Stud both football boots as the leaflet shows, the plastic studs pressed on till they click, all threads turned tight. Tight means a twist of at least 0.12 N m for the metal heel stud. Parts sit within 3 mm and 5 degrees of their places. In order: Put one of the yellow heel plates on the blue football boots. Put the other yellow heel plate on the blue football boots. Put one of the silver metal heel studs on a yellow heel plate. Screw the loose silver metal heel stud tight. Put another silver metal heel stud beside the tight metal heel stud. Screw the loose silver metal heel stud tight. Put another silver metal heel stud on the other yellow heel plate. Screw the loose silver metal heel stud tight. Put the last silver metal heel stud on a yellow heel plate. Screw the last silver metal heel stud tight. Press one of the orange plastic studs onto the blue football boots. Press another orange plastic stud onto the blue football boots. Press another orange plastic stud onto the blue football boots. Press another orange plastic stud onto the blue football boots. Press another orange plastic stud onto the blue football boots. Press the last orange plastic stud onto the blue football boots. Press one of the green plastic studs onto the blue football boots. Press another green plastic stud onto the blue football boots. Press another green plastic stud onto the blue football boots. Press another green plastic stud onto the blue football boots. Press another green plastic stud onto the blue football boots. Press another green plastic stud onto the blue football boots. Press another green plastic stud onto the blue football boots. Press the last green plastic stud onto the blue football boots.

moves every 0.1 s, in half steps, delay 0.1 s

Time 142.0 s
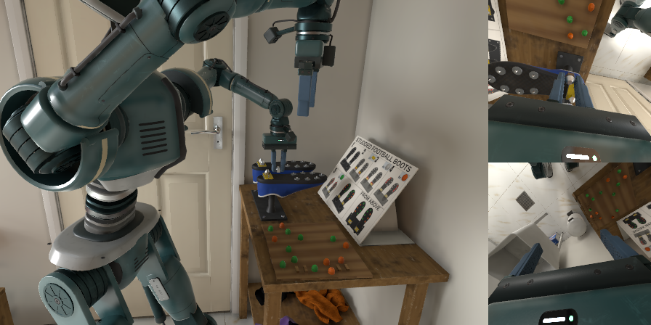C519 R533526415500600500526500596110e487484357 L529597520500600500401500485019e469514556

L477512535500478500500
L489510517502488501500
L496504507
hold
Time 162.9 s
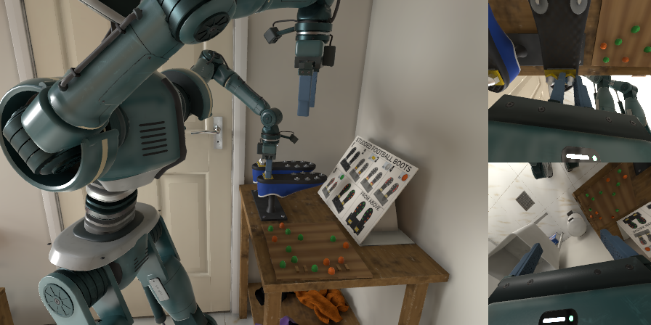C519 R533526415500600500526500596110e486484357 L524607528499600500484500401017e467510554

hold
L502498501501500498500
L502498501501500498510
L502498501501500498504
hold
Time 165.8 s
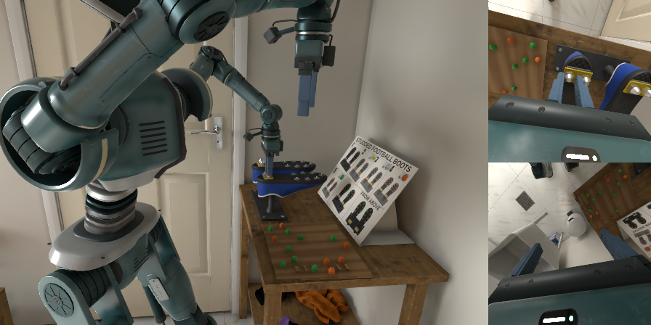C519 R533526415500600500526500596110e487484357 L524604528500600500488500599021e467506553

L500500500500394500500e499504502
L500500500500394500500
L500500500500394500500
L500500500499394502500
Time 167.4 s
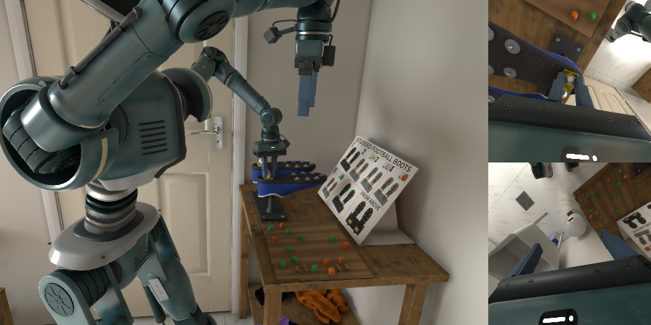C519 R533526415500600500526500596110e487484357 L524607528500600500405500468021e469507553

hold
hold
L500500500500506500500
L500500500500540500500
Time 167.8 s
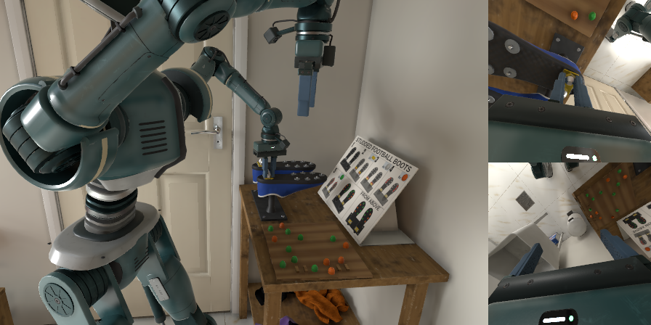C519 R533526415500600500526500596110e487484357 L524607528500600500405500468017e469507553

L500500500500578500500
L500500500500596500500
L500500500500598500500
L500500500500598500500
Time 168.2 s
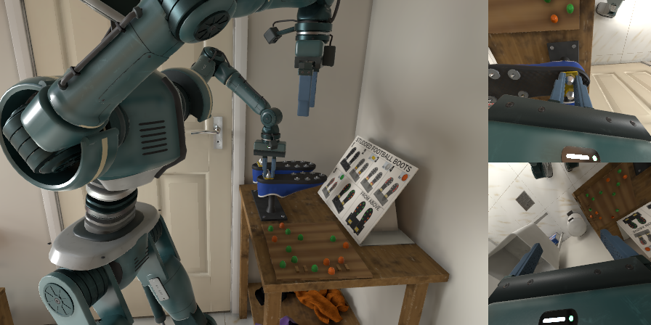C519 R533526415500600500526500596110e487484357 L524607528500600500403500526017e469507554

L498500499500600500500
L498500499501600498500
L498500499501598498500
L498498499500598500500
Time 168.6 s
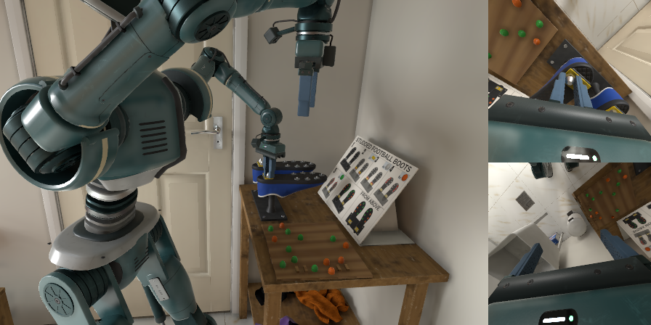C519 R533526415500600500526500596110e487484357 L524607528500600500447500585017e468507554

L498498499500598500500
L498498501500600500500
L498498501500598500500
L498498501500598500500
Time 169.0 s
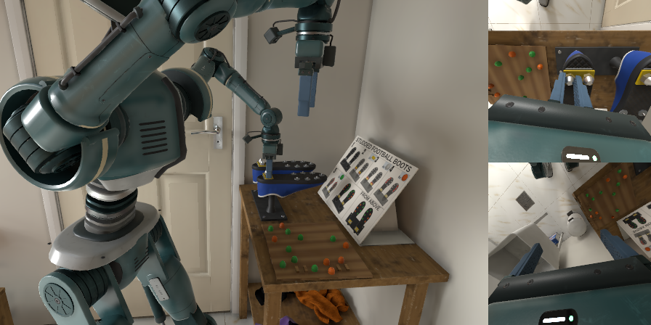C519 R533526415500600500526500596110e487484357 L524607528500600500510500599017e468508554

L498498501500598500500
L498498501501600498500
L498498501502592499500
L499498502502558501500
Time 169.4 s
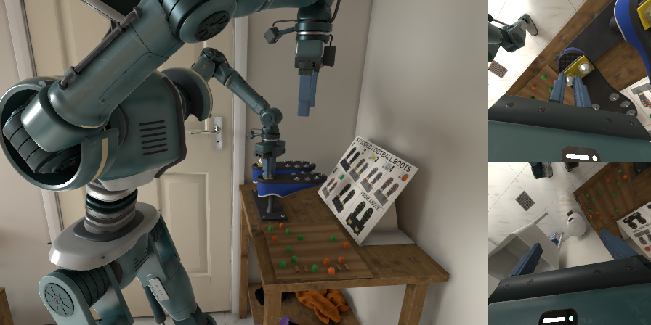C519 R533526415500600500526500596110e487484357 L524607527500600499580500560017e468508554

hold
L499498502500508500500
hold
hold
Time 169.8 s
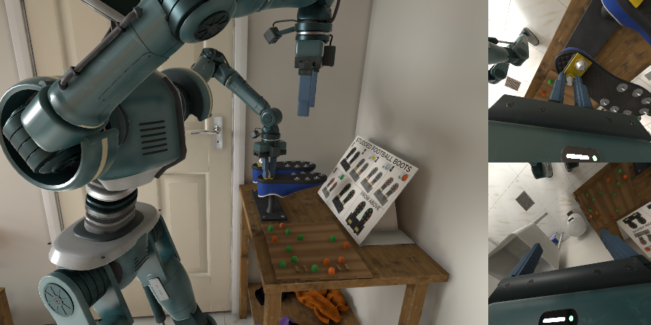C519 R533526415500600500526500596110e487484357 L524607527500600499589500546017e468508554

L499498502502502501510
L499498502502502501505
L500496500
L500482500
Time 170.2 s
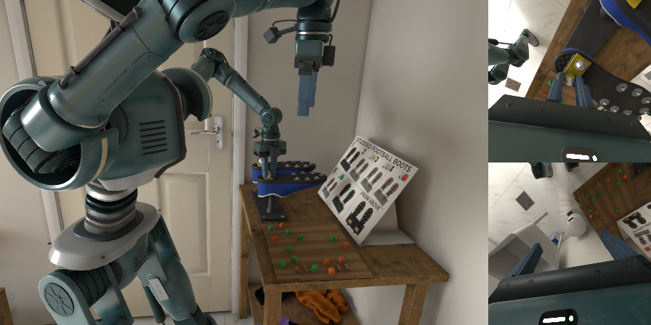C519 R533526415500600500526500596110e487484357 L524606528500600500589500545022e468508554

L501466496
L509456478500496500500
L522460454500490500506
L530490434500484500500
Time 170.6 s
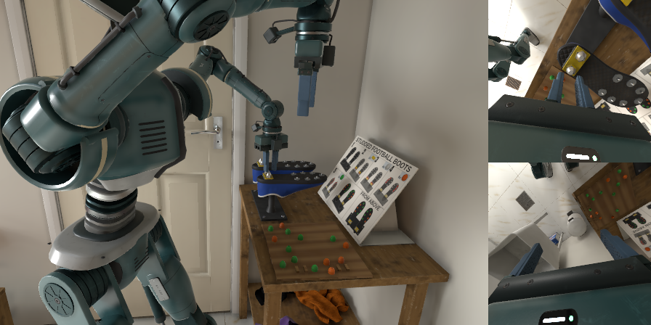C519 R533526415500600500526500596110e487484357 L525599524500600500588500547023e466506553

L534526427500478500500
L533554432498472499500
L527572443498468499500
L521582456500466500500
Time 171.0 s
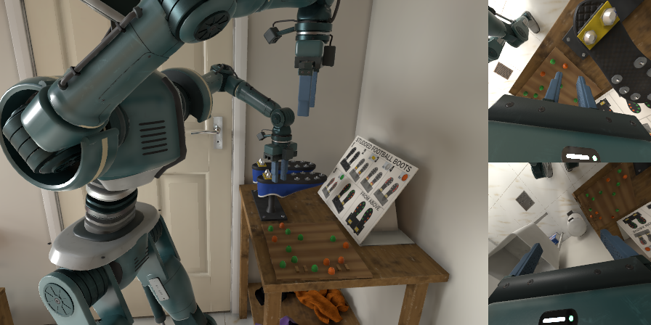C519 R533526415500600500526500596110e487484357 L532604511500600500580500560028e477521555

L516586467500468500500
L510588480500472500500
L506584487501476498500
L502568492500482500500
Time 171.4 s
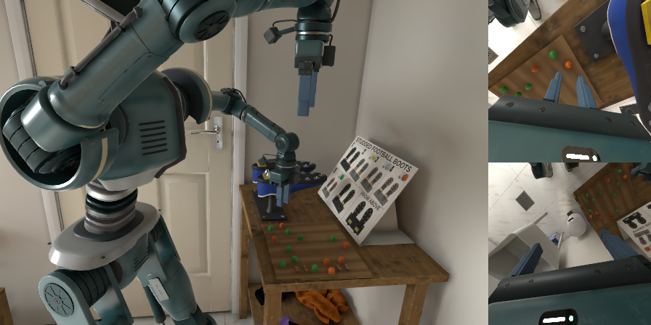C519 R533526415500600500526500596110e487484357 L536625503500600500562500579028e485542553

L501546498500488500500
L500524500
L500506500501498498500
hold
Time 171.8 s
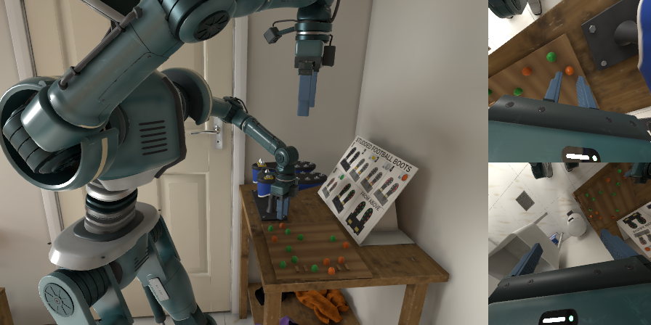C519 R533526415500600500526500596110e487484357 L536634502500600500556500583028e486550551

hold
L500514500
L500530500
L498538499
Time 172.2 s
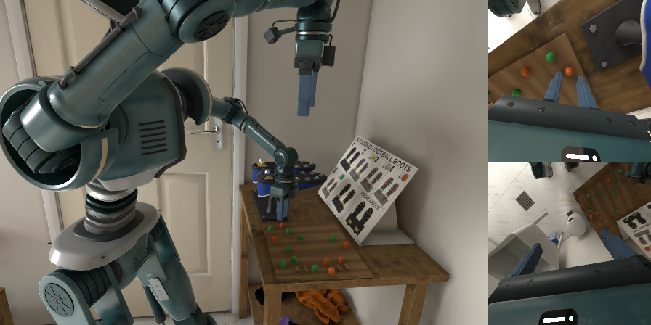C519 R533526415500600500526500596110e487484357 L536636502500600500555499583028e486550551

L499536502
L500526500
L500514500
hold
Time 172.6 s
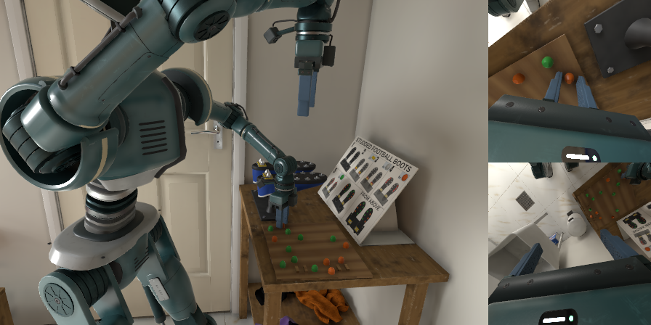C519 R533526415500600500526500596110e487484357 L536643502500600500555500583028e486555549

hold
L500500500500500500472
hold
hold
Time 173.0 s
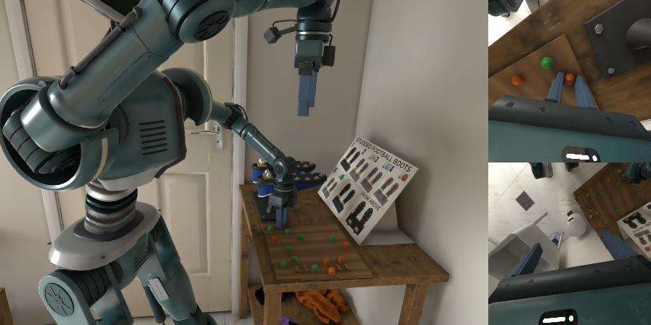C519 R533526415500600500526500596110e487484357 L535643502500600500555499583018e486555549

hold
hold
hold
L500478500
L500454500
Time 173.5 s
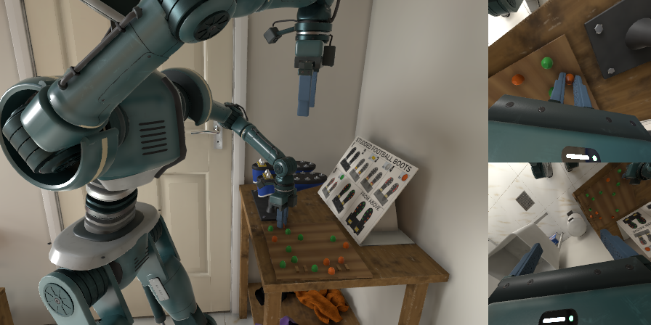C519 R533526415500600500526500596110e487484357 L535643502500600500555499583016e486555549

L500428500500496500500
L500410500499492502500
L501398504499490502500
L503394509500486500500
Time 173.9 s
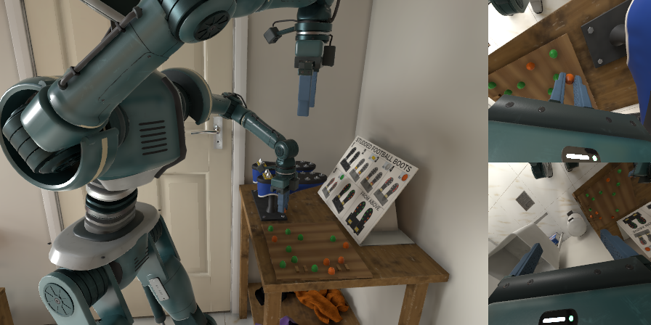C519 R533526415500600500526500596110e487484357 L536628503500600500553500585016e485546552

L508396523500480500500
L513404539499478502500
L523422563499478502500
L532442582500478500500e474446505
